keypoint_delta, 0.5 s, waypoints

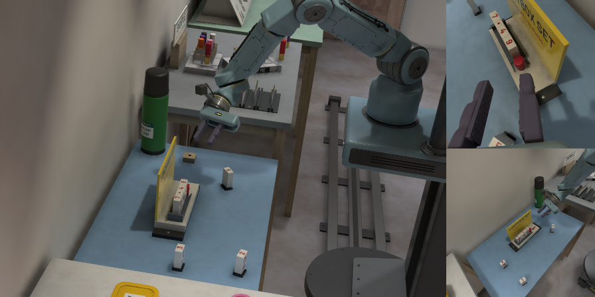R 22 891 1720, -40 51 -76, -88 0 47, 30. Camera 1053, 4 47 88, 100 -9 0

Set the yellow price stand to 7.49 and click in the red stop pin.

done
